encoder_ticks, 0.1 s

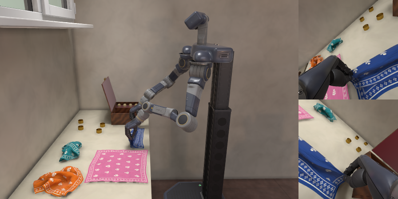R joints 56 49 -111 97 12 -60 66, 476 -148 871, 0 0 -100, 100 0 0, 0, tips 16 37 125, 22 52 126, 7 52 127, -12 47 121, -28 49 109. L joints 54 37 -100 95 7 -64 54, 486 127 871, 0 0 -100, -100 0 0, 0, tips 13 -42 124, 22 -52 126, 2 -49 125, -12 -46 121, -28 -49 109. Torso joints 692. Base. Camera 392 1490 1542, -2 -96 -29, -100 2 0
2681,2602,790,3152,2181,1363,2796,0,16,37,125,22,52,126,7,52,127,-12,47,121,-28,49,109,2660,2466,915,3124,2127,1324,2663,0,13,-42,124,22,-52,126,2,-49,125,-12,-46,121,-28,-49,109,692,0,0,2048

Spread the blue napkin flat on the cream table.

2711,2605,768,3201,2172,1335,2803,0,20,78,102,18,28,114,5,37,119,-12,48,121,-28,49,109,2701,2462,882,3175,2117,1296,2666,0,21,-82,101,18,-26,113,5,-38,118,-12,-46,121,-28,-49,109,692,0,0,2048
